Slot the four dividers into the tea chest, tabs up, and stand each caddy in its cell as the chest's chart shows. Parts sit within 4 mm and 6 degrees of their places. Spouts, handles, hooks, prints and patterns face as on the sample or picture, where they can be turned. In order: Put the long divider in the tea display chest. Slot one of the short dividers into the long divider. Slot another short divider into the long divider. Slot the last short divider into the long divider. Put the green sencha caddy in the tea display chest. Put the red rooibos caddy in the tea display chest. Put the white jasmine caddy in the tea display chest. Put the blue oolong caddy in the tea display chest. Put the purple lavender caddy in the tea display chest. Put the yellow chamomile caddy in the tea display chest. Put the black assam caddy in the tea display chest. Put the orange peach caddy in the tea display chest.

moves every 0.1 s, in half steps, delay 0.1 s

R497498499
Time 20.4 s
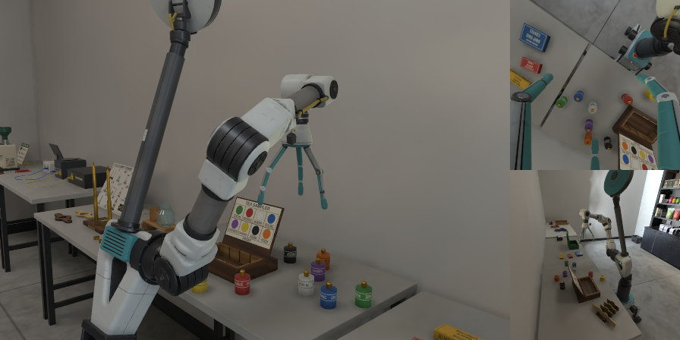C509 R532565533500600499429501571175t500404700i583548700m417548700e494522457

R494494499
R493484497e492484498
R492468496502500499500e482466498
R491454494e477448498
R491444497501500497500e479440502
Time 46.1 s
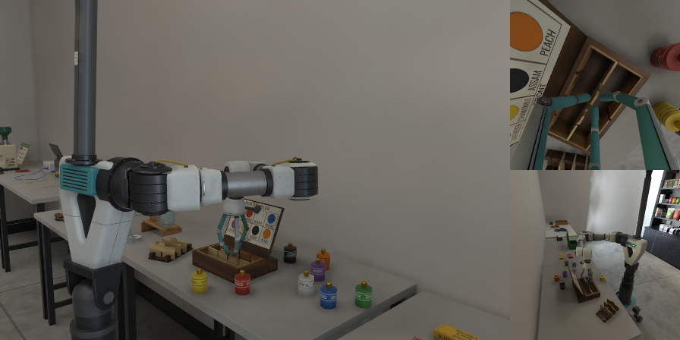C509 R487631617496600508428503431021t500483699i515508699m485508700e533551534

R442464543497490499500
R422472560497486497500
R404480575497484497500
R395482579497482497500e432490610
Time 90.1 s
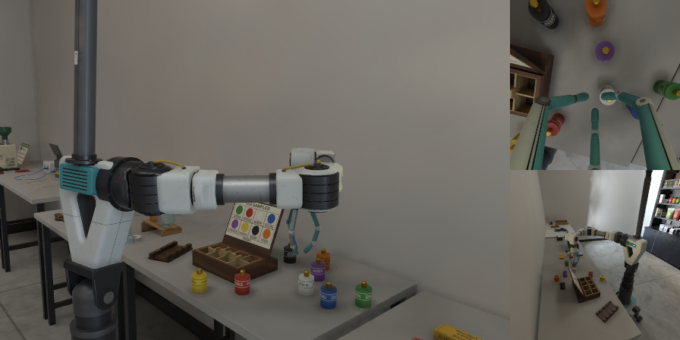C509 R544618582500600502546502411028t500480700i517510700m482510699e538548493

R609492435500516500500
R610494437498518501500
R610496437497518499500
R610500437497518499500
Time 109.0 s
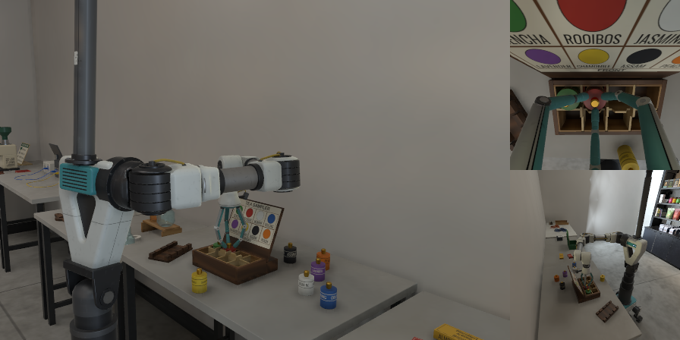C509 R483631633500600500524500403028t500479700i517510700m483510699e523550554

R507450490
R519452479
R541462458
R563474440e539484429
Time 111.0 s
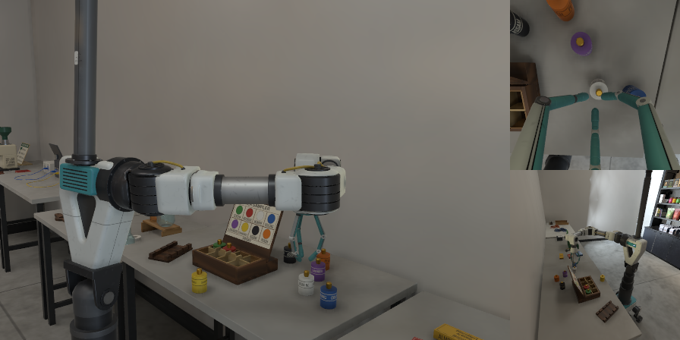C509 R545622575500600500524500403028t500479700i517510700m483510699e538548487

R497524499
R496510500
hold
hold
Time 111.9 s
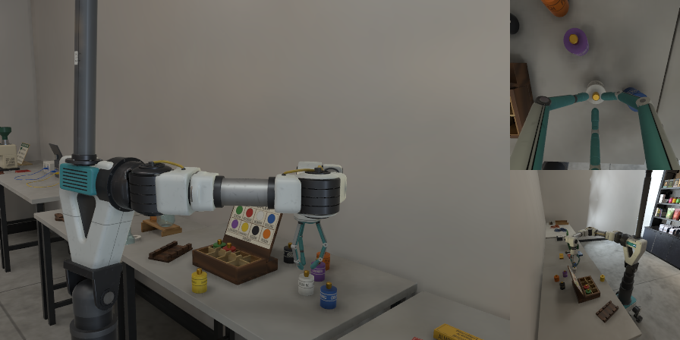C509 R547628575500600500524500403028t500479700i517510700m483510699e538550486

R500524500t500506500i495497500m504498500
R497518499t500506500
Rt500506500i495497500m504498500
Rt500506500i495497500m504497500
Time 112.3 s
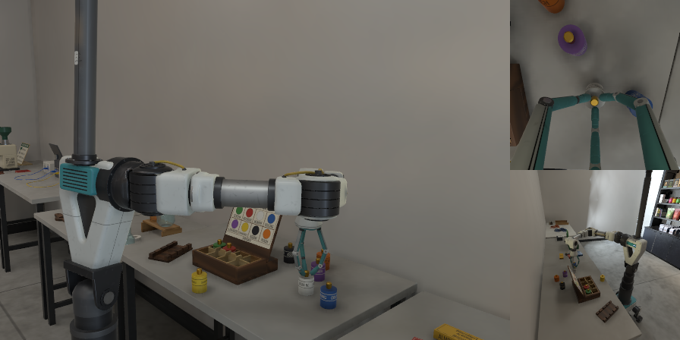C509 R547633575500600500524500403019t500485700i513508700m486509699e538552487

Rt500506500
Rt500504498i496497498m503498499
Rt500510495i488493494m511493495
R496496500t500515493i480488490m519489491
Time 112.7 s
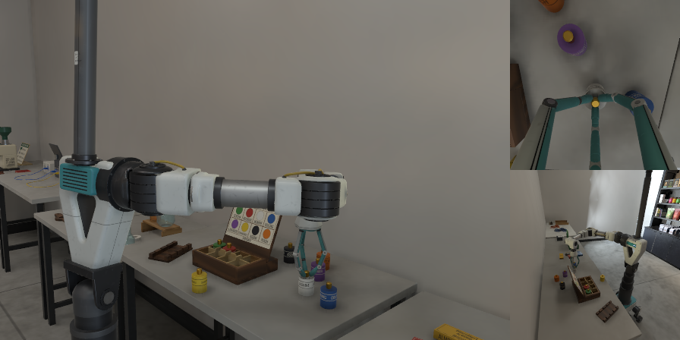C509 R547634575500600500524500403014t500488701i511507700m487508700e538552486

R496480502t500517493i479488490m521488490
R493462503t500516494m520488491
R478452514
R460452528m520487491
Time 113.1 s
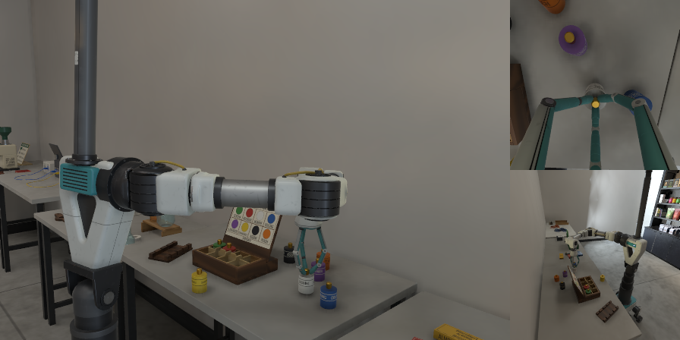C509 R547631575500600500524500403011t500490699i510506699m489508699e538551486

R437454545e505480546
R421454559
R409456566498500501500
R403460568
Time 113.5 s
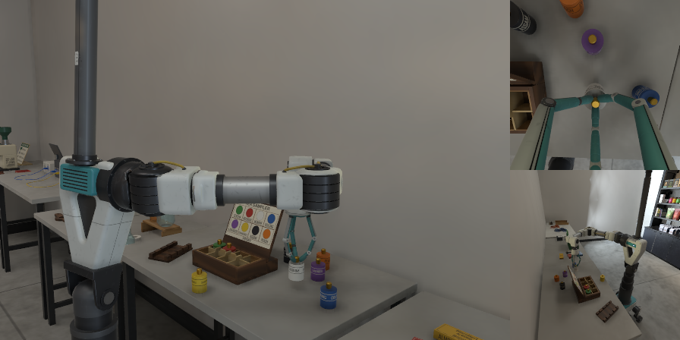C509 R538623582500600500524500403011t500490699i510506699m489508699e539548493

R402462571
R402462571
R403462573e490478587
R404466575
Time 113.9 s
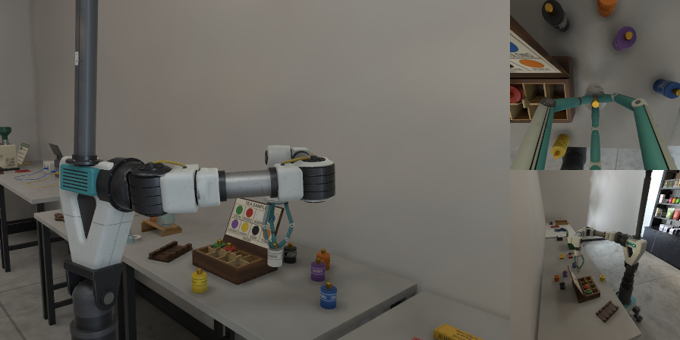C509 R521617595500600500524500403011t500490699i510506699m489508699e538545509

R407468578
R411470580
R419476579
R425484574
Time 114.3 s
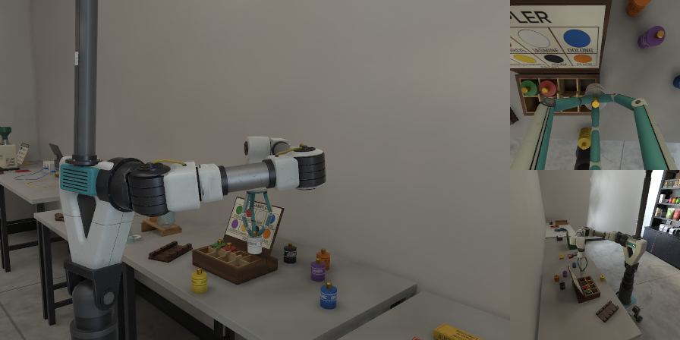C509 R504611609500600500524500403011t500490699i510506699m489508699e535541527

R441496559
R455510542
R475522522
R487528510
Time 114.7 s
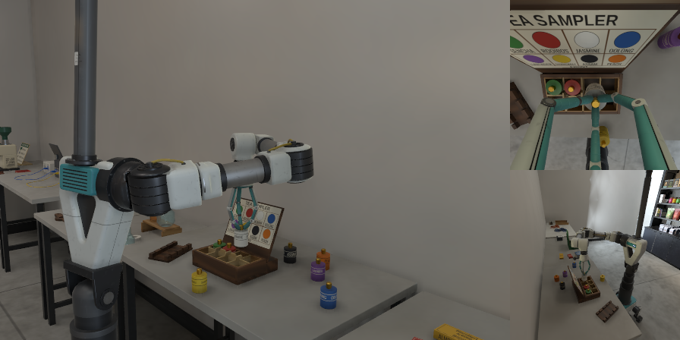C509 R493610621500600499524499403011t500490699i510506699m489508699e530541540

R496522502t500514495i479489491
hold
hold
hold
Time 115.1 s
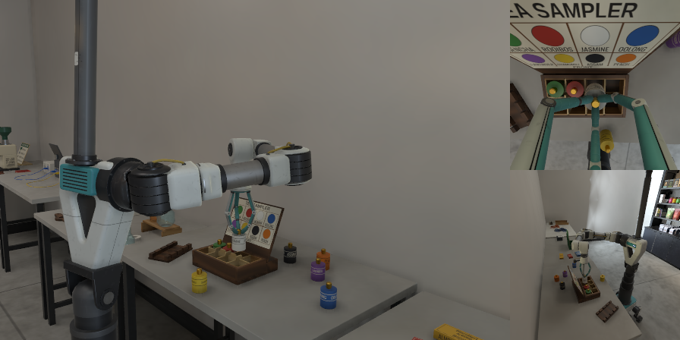C509 R492615622500600500524500403011t500490699i510506699m488508699e529543542

R498502501
R501508502
R501514502
R500520500
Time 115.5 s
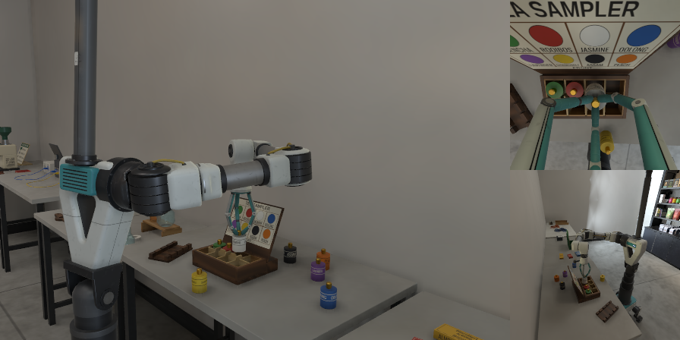C509 R492616622500600500524500403011t500490699i510506699m488507699e529543542

R498528501
R497534499
R497540499e502514499
R497540499m521488490
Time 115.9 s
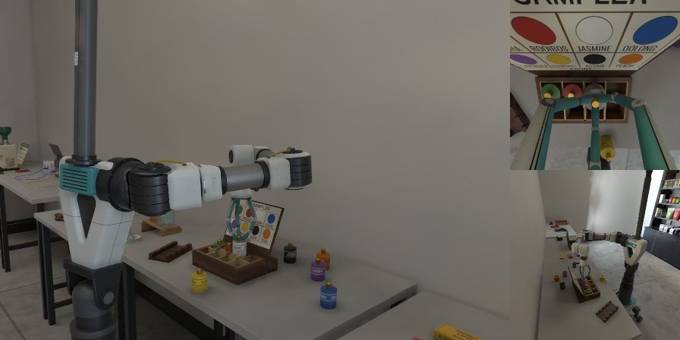C509 R493622622500600500524500403011t500490699i510506699m488507699e530546542

R497536499
R496534500
R497526499
R498520501t500511497i484492494m516491494
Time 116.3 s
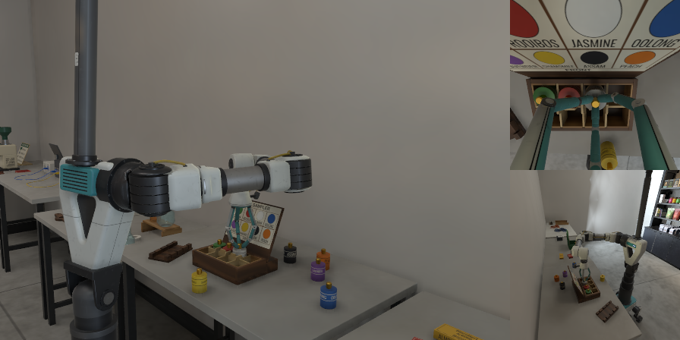C509 R492629622500600500524500403011t500490699i510506699m489508699e530548542

R498510501t500504499i494497498m505497498
Rt500499500i501500500m499500500
R497500499i501501500m499501500
Rt500498500i502501500m499501500
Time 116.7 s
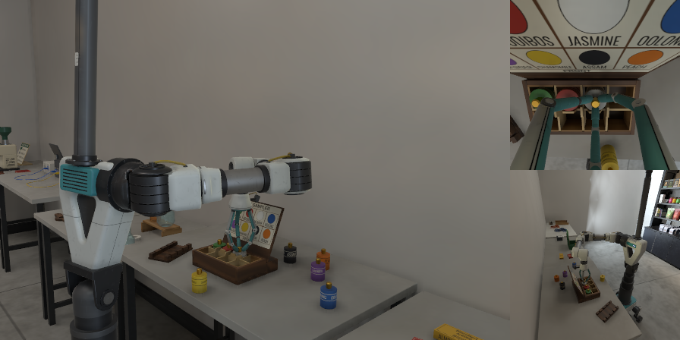C509 R493631623500600500524500403014t500488699i511507699m487508699e530550542

Rt500498500i502501500m499501500
Rt500493500i505503500m495502500
hold
Rt500495500m497501500
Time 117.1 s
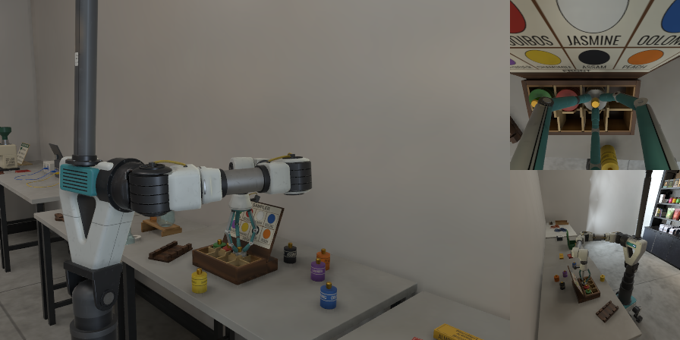C509 R493631622500600500524500403023t500483699i515509699m484510699e530550542

hold
Ri501500500
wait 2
R496478500
R497460499
R507448490
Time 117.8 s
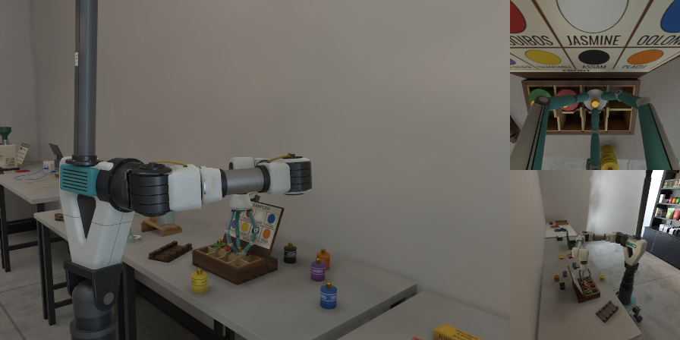C509 R493631622500600500524500403028t500480699i518510700m482511699e530549542

R520450476
R541460454
R560470437
R577480421
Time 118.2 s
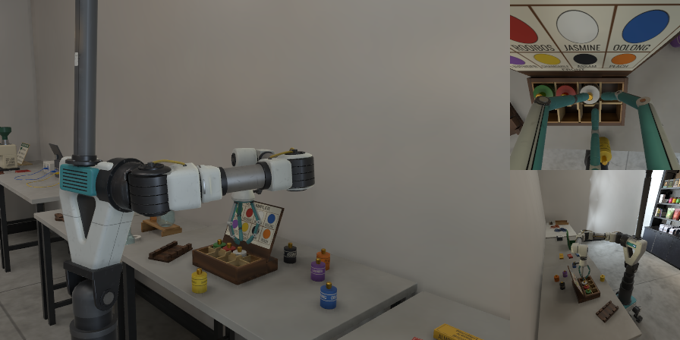C509 R496622619500600500524500403028t500480699i518510700m482511699e532546537

R584486413
R589490409e525496387
R589492409499500498500e518496387
R589492409
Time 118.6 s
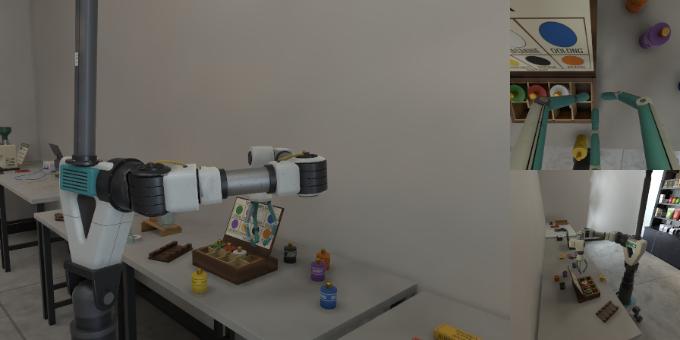C509 R511620604500600500524500403028t500480699i518510700m482511699e537545519

R586494408
R589494409
R589492409
R589492409
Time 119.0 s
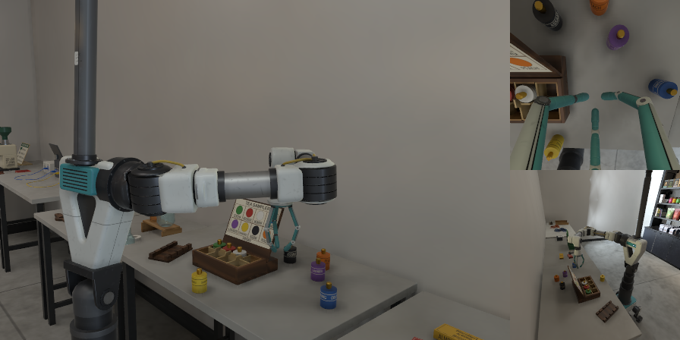C509 R528619587500600500524500403028t500480699i518510700m482511699e539546499

R589494409
R589496409
R587498410
R582500414
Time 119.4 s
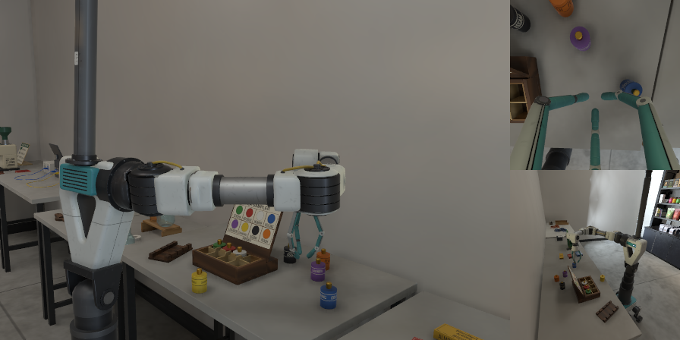C509 R545618570500600500524500403028t500480699i518510700m482511699e537548482

R575504421
R559516439
R541528458
R521538478
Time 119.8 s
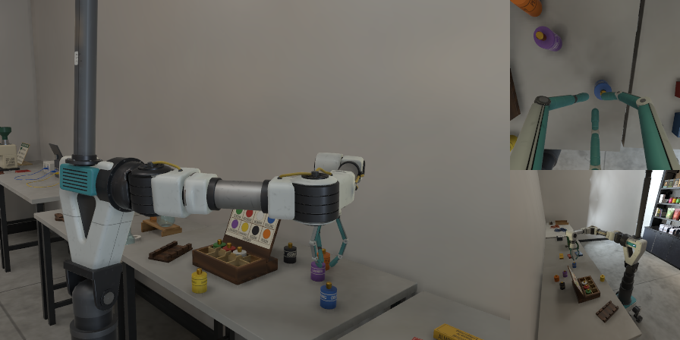C509 R559619556500600500524500403028t500480699i518510700m482511699e534550471

R507538491
R499524498
R497510499502500499500
hold
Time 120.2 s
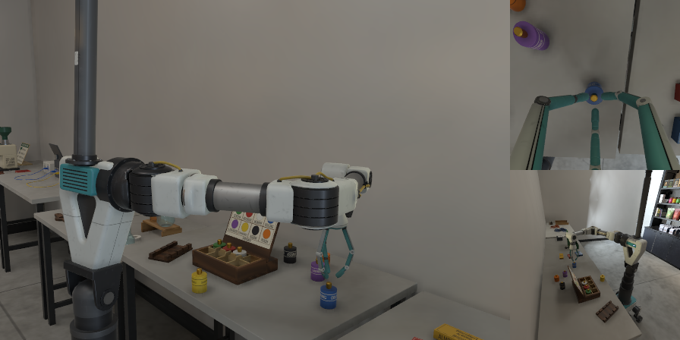C509 R562626553500600499524499403028t500480699i518510700m482511699e533551469

hold
R496496502
hold
hold
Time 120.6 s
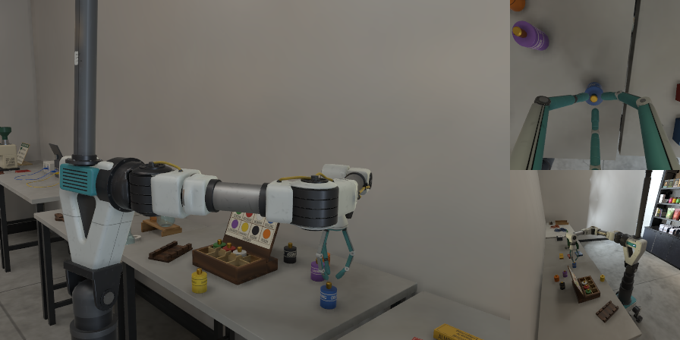C509 R562627553500600500524500403028t500480699i518510700m482511699e533551468

hold
R496496502
hold
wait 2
R494508496
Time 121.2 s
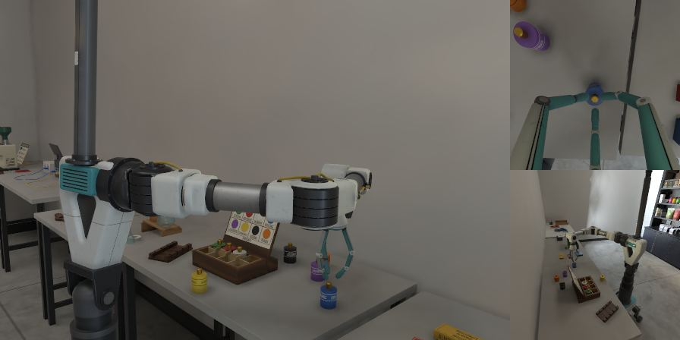C509 R562626553500600500524500403028t500480699i518510700m482511699e533551469

R490518493
R490528493
R494530496t500502500i497499500m502499500
R496526500t500504500i496498500m504497500
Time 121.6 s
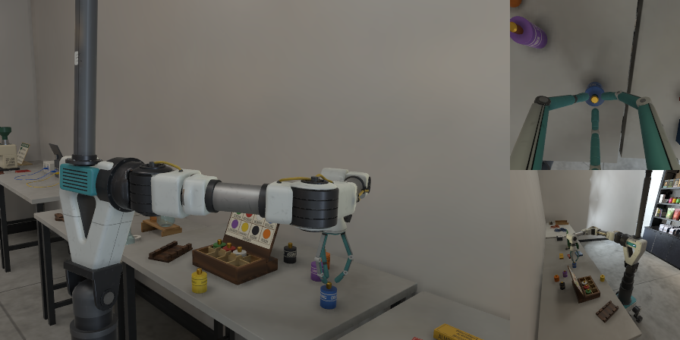C509 R561630553500600500524500403028t500480699i518510700m482511699e533552468

R497518499t500504500i496498500
R497510499t500504500i496497500m504497500
Rt500504500i496497500m504498500
Rt500504500i496497500m504498500
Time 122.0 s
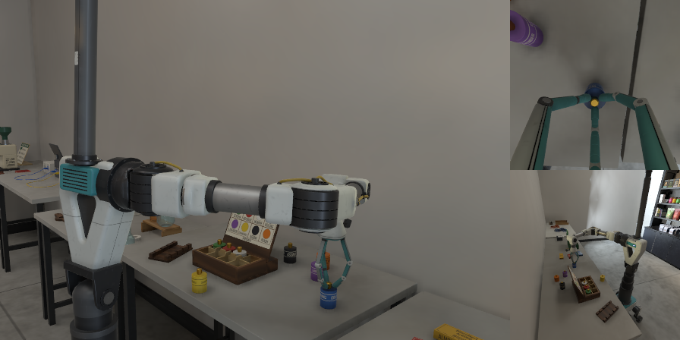C509 R561634552500600500524500403017t500485699i513507700m487508699e533553468

Rt500499500i495498500m504498500
Rt500503499i495498498m504497498
Rt500509497i488493495m512493495
Rt500516494i481489491m519489491
Rt500517494i480489491m521489491
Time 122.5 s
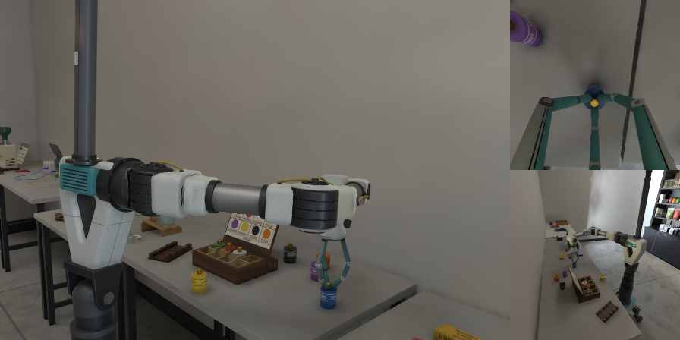C509 R561634552500600500524500403013t500486699i510506700m488506699e533553468

hold
Rt500515495m520488491
Rt500514495i480488491
hold
hold
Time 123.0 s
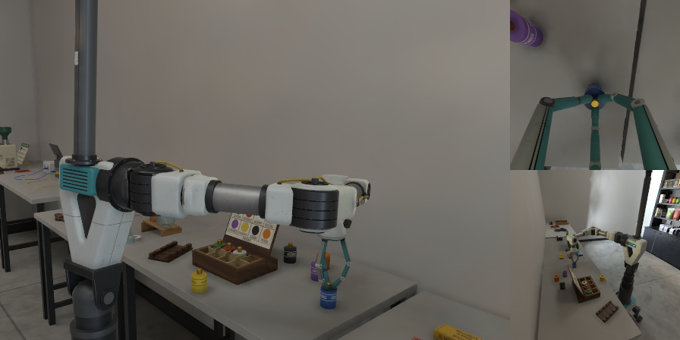C509 R561634552500600500524500403011t500488698i510506699m489507699e533553468

R496480500e502492504
R493462503e501488502
R480450515
R463452531
R444456553498500501500
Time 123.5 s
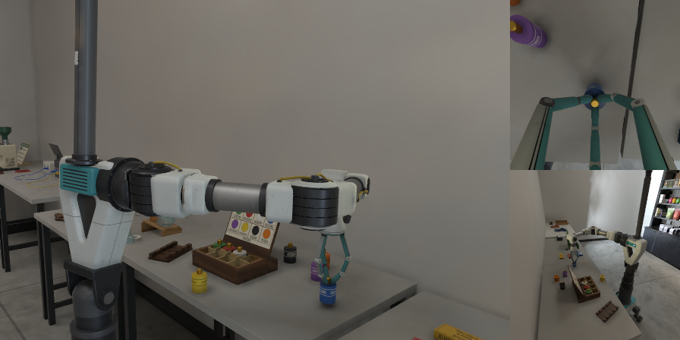C509 R560629553500600500524500403011t500488698i510506699m489507699e533551468

R429458568
R418462577
R413466581e516484567
R412468584
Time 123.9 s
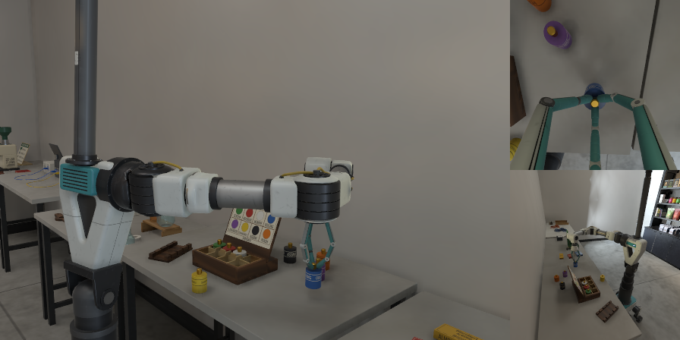C509 R549622564500600500524500403011t500488698i510506699m489507699e536549477

R411468585
R412470582
R412470582
R412470584
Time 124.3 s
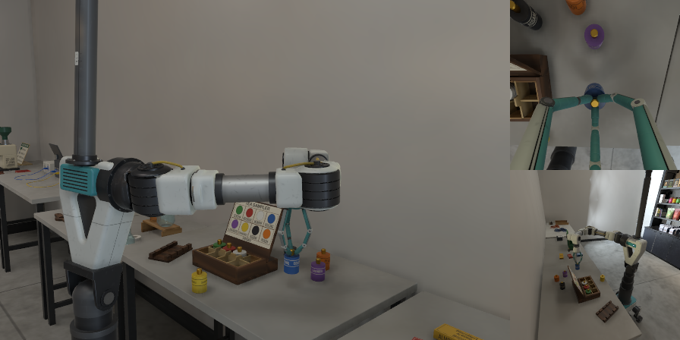C509 R534617580500600500524500403011t500488698i510506699m489507699e538546492

R411468585e497480597
R411470585e492478597
R412472582e487480600
R418478577e485486590
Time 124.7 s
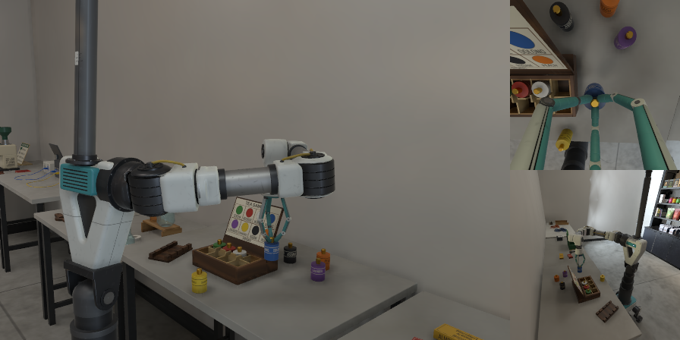C509 R518612596500600500524500403011t500488698i510506699m489507699e538542510

R426484571
R442498556
R454512540
R475524522
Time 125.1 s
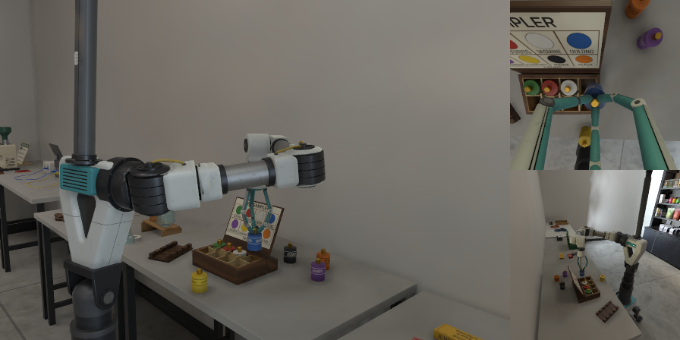C509 R505609609500600500524500403011t500488698i510505699m489507699e535540526

R488530507
R496522500
hold
hold
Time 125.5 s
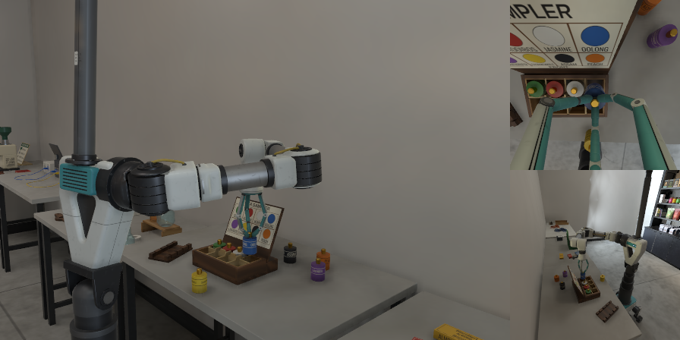C509 R502614612500600500524500403011t500488698i510505699m489507699e534542529

R497498499
Ri479489490m520487491
hold
hold
R498502501
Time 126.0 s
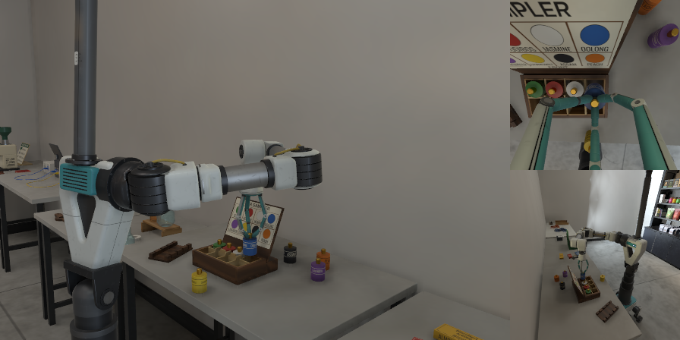C509 R502615612500600500524500403011t500488698i509506699m489506699e534543529

R502508504
R502516504
R500520500
R497528499
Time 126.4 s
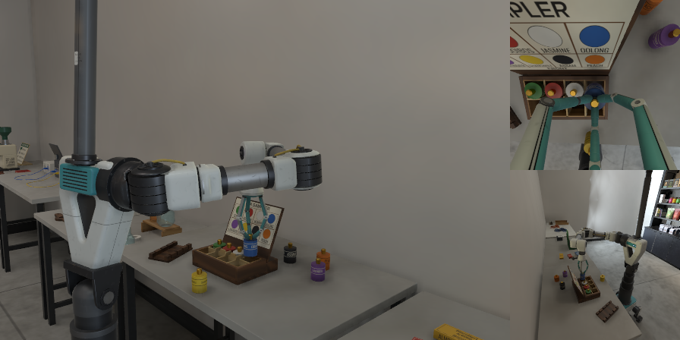C509 R503617612500600500524500403011t500488698i509506699m489506699e534543529

R497534499
R497538499
R497540499
R497538499
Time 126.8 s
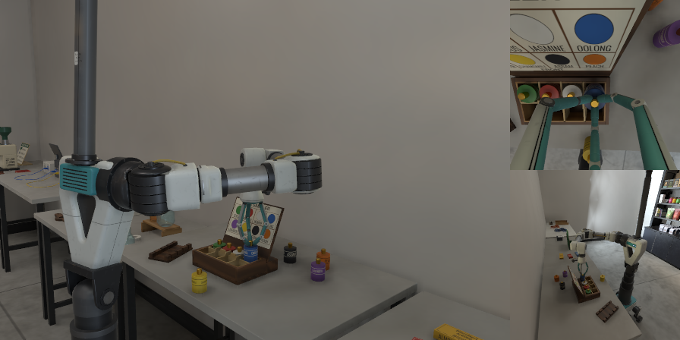C509 R503623612500600500524500403011t500488698i509506699m489506699e534546530

R497534499i481489491
R497526499
R497520499t500510497i485491494m516491494
Rt500503499i495497498m505497498
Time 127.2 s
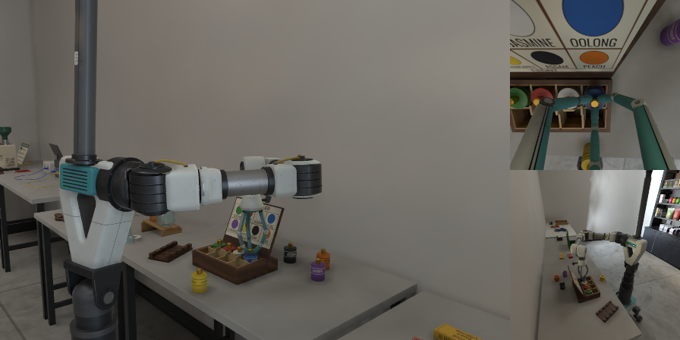C509 R503630612500600500524500403011t500488698i509506699m489506699e534549530

R496504502t500499500i500501500m499500500
Rt500499500i501501500m499501500
Rt500498500i501501500m499501500
R497500499t500498500i502501500m498501500
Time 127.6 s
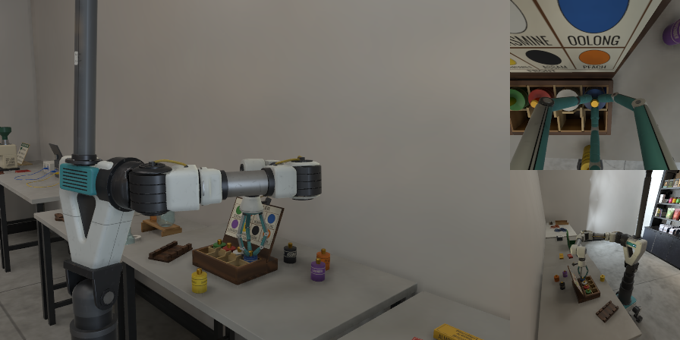C509 R503631612500600500524500403015t500486699i511507699m487507699e534550530

Rt500495500i506503500m496502500
Rm496502500
Rt500496500
hold
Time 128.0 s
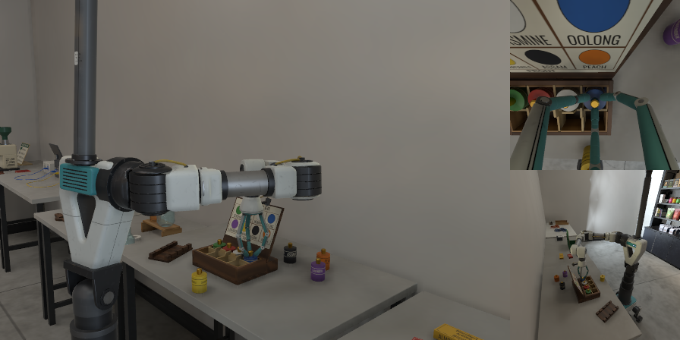C509 R503631612500600500524500403024t500482699i516509699m484509699e534550530

Rt500499501
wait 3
R497478499
R499460498
R511450491e504476485
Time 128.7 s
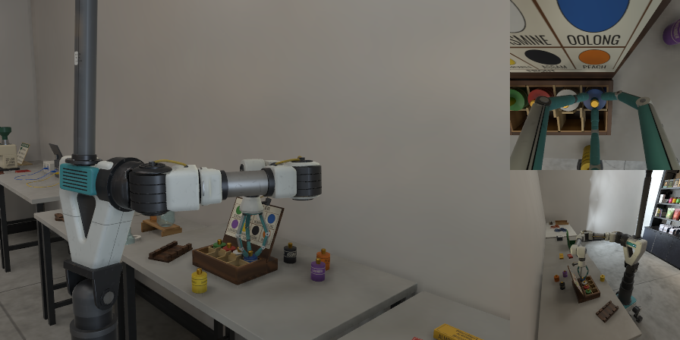C509 R503631612500600500524500403027t500480700i517510700m482510699e534550530

R526452480e508476468
R552458464
R573462453
R592468440
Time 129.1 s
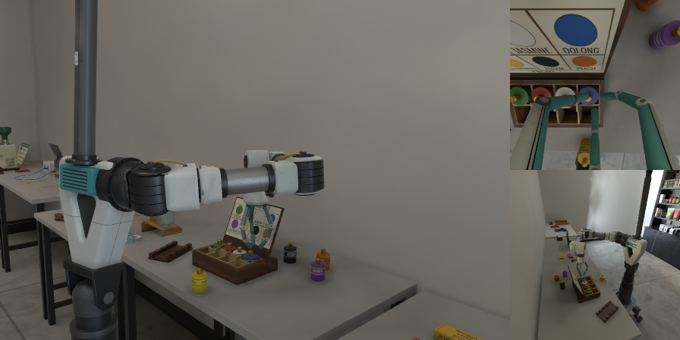C509 R507622609500600500524500403027t500480700i517510699m482510699e536546525

R603472440
R608478453
R612486471499500498500
R617496493
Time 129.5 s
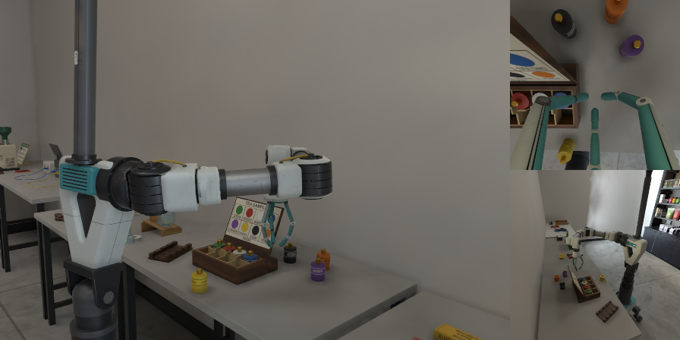C509 R526618599499600500524500403027t500480700i517510699m482510699e538545511

R619504512
R615508519e498500525
R608512523
R585518520
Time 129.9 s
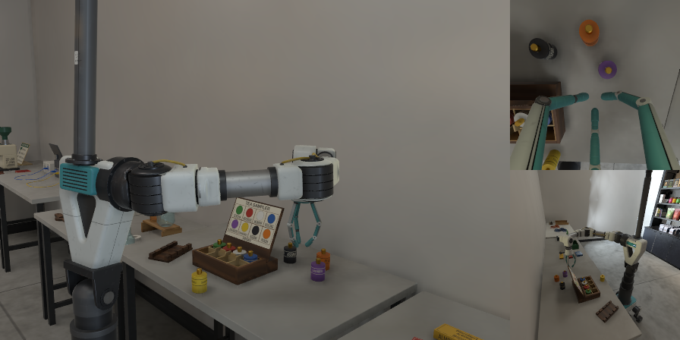C509 R547618599499600499524500403027t500480700i517510699m482510699e538546511

R562526512
R533534505
R512534501
R499524503
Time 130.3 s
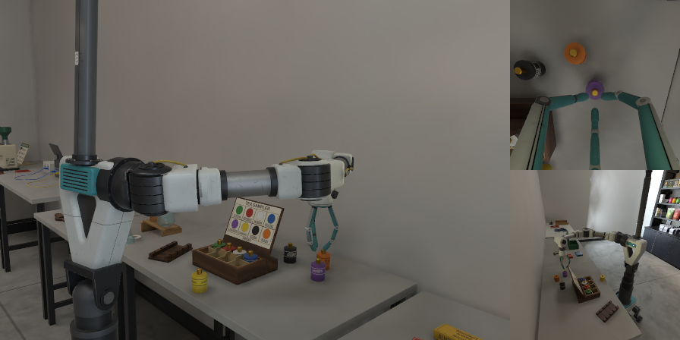C509 R561623602500600499524499403027t500480700i517510699m482510699e538547516

hold
R496500500
hold
hold
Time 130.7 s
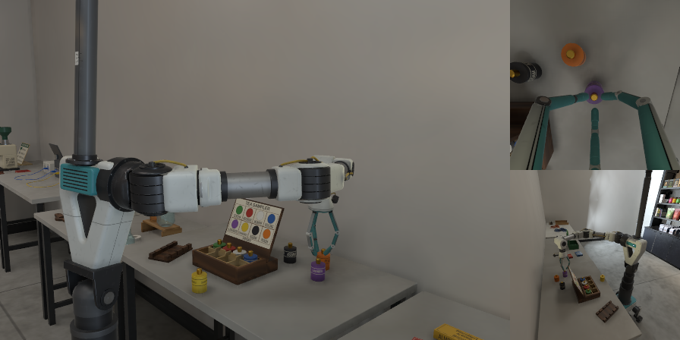C509 R561627602500600499524499403027t500480700i517510699m482510699e538549516

R497508499502500499500
R496520500
R496530500
R496530500t500504500i498499500m502499500
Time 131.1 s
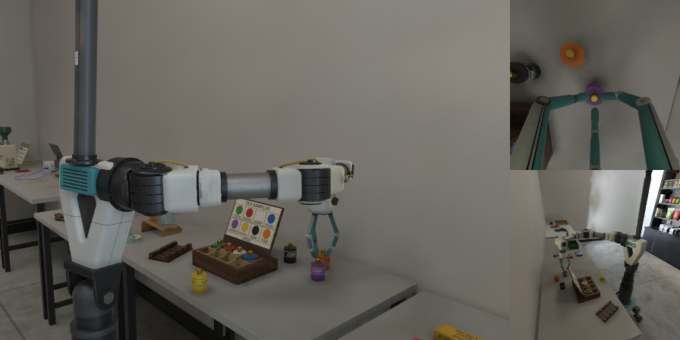C509 R561629602500600500524500403027t500480700i517510699m482510699e538550516

R497524499t500506500i496497500m504498500
R497516499t500506500m504498500
R497508499t500506500i496497500m504498500
Rt500506500i496498500m504498500
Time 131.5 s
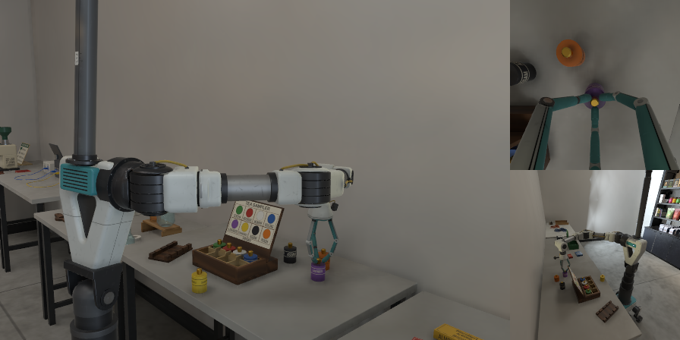C509 R561634602500600500524500403018t500486700i514508699m486508699e538552516

Rt500502500i496498500m504498500
Rt500502499i499499499m501499499
Rt500508496i491495496m509494496
R497494499t500515494i484491493m516490493
R495476498t500518493i479488491m521487491
